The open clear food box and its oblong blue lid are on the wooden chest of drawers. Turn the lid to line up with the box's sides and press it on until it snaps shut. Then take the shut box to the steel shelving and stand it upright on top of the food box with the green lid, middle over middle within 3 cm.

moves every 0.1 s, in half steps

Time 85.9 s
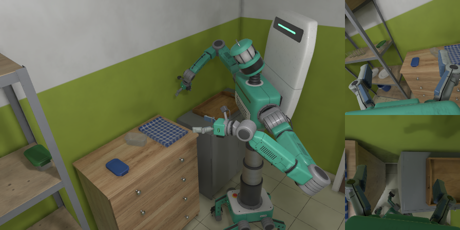C532 R506755741474588541584500554116e578675764 L520675504412507546547515587116e634717450

B527488576
B528488579
B529488581
B529488582
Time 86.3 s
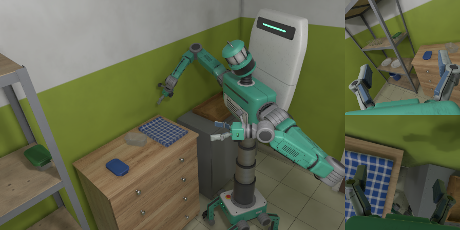C532 R463756712465588533568500573116e532675754 L536675487403507523524515596116e658717460

B529488582
B528488579
B527488575
B524489570
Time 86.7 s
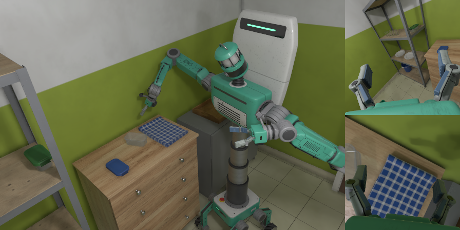C532 R432756676459588524549500587116e490675733 L554675474400507500501515599116e680717477

B522490564
B519492555
B516493546
B512494536
